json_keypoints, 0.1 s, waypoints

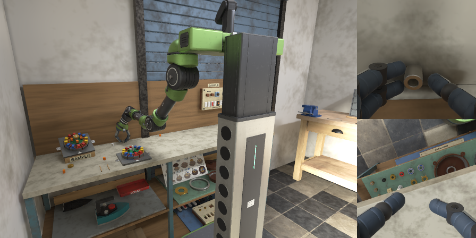R 268 -478 99, 0 0 -100, 24 97 0, 66, tips 0 -21 146, 12 104 128, -12 21 147. L 724 372 23, 16 -2 -99, 15 99 0, 24, tips 0 21 145, 12 -20 147, -12 -20 146. Base. Camera -701 689 519, 85 -48 -23, -50 -87 -1
{"right": {"points": [267.3, -478.3, 219.3, 257.1, -519.7, 99.0, 278.2, -435.9, 99.5], "thumb": [0.0, -21.2, 145.6], "index": [11.5, 103.7, 128.1], "middle": [-11.5, 21.0, 147.0]}, "left": {"points": [705.2, 374.9, 141.3, 727.1, 394.0, 22.8, 720.6, 350.5, 22.8], "thumb": [0.0, 20.9, 145.3], "index": [11.5, -20.0, 146.5], "middle": [-11.5, -20.3, 146.4]}, "base": [0.0, 0.0, 0.000]}

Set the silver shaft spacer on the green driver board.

{"right": {"points": [267.3, -478.4, 219.1, 257.5, -519.4, 98.8, 277.9, -436.1, 99.4], "thumb": [0.0, -21.4, 145.8], "index": [11.5, 104.0, 128.4], "middle": [-11.5, 20.9, 147.0]}, "left": {"points": [705.6, 374.3, 141.2, 726.7, 391.6, 22.6, 720.9, 352.2, 22.5], "thumb": [0.0, 16.9, 145.3], "index": [11.5, -16.0, 146.5], "middle": [-11.5, -16.3, 146.4]}, "base": [0.1, 0.1, 0.000]}
